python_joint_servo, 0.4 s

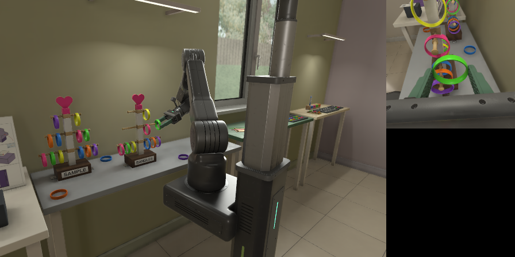R joints 38 58 60 57 99 -127, 563 -201 186, 19 89 -40, 98 -20 1, 60. Torso joints 451. Base. Camera -419 636 522, 63 -73 -27, -75 -66 3
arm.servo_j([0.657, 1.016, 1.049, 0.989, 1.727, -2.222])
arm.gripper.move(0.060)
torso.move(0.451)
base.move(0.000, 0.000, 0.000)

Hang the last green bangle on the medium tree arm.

arm.servo_j([0.677, 1.031, 1.093, 1.051, 1.826, -2.344])
arm.gripper.move(0.055)
